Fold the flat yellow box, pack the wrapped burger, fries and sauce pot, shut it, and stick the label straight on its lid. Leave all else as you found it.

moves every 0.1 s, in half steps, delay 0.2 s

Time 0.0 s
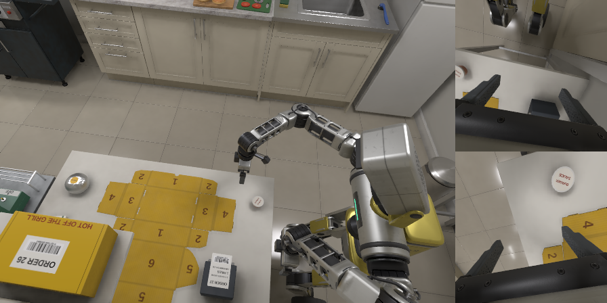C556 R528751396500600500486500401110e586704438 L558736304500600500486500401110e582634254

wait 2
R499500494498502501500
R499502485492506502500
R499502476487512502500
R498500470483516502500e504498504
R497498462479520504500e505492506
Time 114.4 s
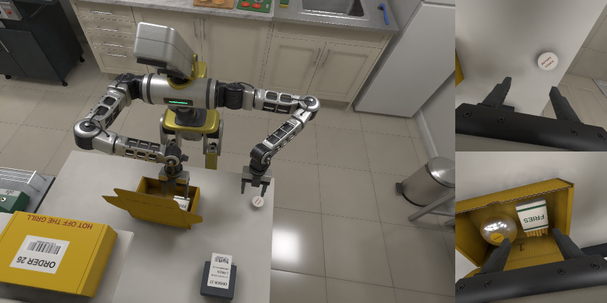C556 R457752366496596474598499483079e387678389 L537749368495596472599501486072e589691438

R389482524498478501500
R392480525498478501495
R392478525498478501500
R392480525498478501494
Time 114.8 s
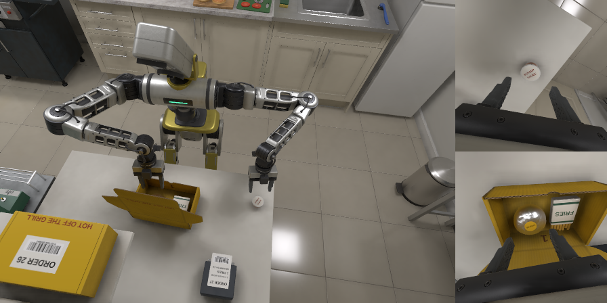C556 R431745373501596470600499501067e361674402 L546755374501597474600500507072e590693444

R392480525496478500500e414520628
R392480525496478500495e426528639
R392478525498478501500
R400482523498480501500
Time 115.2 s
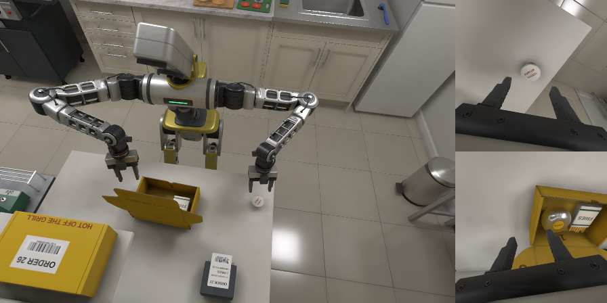C556 R407740379507595468598499518056e339677428 L546755374501597474600500506072e590693444

R438490515498488501500
R478496504
hold
R501500497501500502500
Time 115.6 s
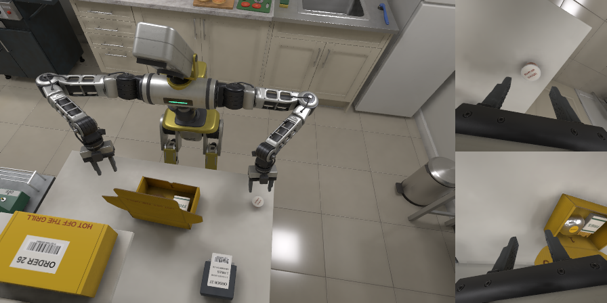C556 R387736384512594467595499532051e331686454 L546755374501597474600500506072e590693444

R500500500
hold
hold
L500536491
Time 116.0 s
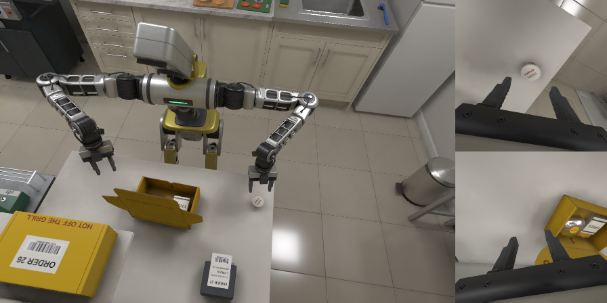C556 R387736384511594468595500532051e331686453 L546755374501597474600500506072e590693444

L499572480502500499497
L501578479
L500566482500500500497
L500556487
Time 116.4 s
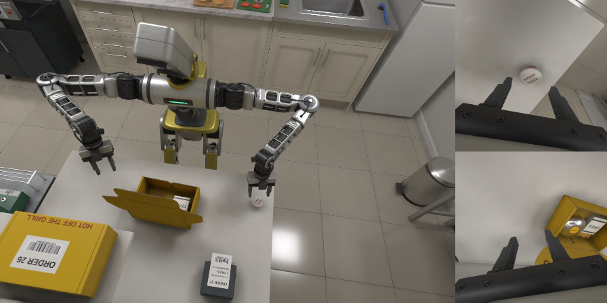C556 R387736384511594468595500532051e331686454 L546765371502597475600500506069e590692439

L501546488498500501497
L501526493
hold
hold
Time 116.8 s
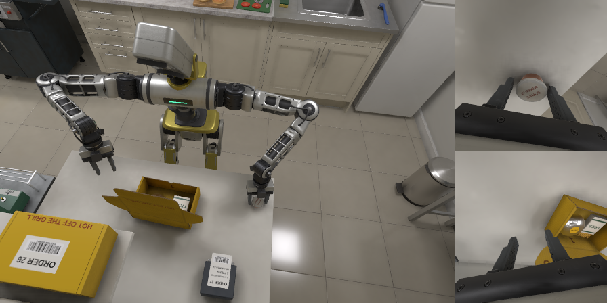C556 R387736384511594468595500532051e331686453 L546777368502597475600500506063e588691431

L501498502500500500497
hold
L500500500500500500497
hold
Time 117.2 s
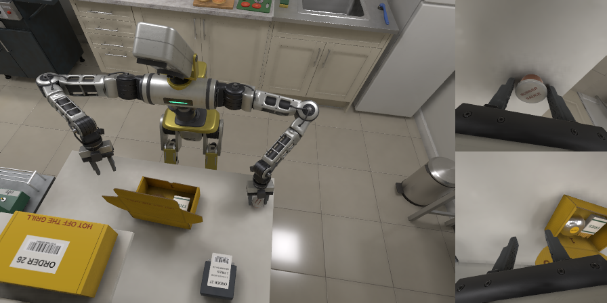C556 R387736384511594468595500532051e331686453 L546777368501597474600500506060e588692431

L500500500500500500497
hold
L500500500500500500497
hold
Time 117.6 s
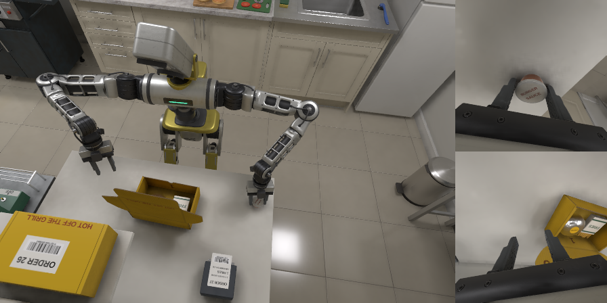C556 R387736384511594468595500532051e331686453 L546777368501597474600500506054e588692431

L500500500500500500497
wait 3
L497476499
L492448497
L479428493
